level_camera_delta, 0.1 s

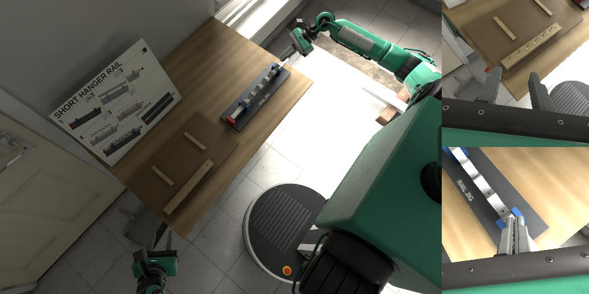R 273 910 750, -64 72 -25, -35 1 93, 1. L -173 807 13, -4 68 73, 100 0 5, 40. Base. Camera 1006, 0 94 35, 100 0 0

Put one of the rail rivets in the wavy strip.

R500505501500500500499 L500500500500500500500 B500500500
